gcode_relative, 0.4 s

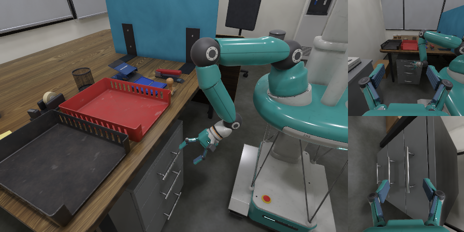R 369 -462 569, 45 -62 -64, 1 -72 69, 80. L 428 77 979, 6 -100 -7, -100 -6 -3, 96. Camera 863 -265 1184, -71 -37 -61, -43 90 -4

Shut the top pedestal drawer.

M2
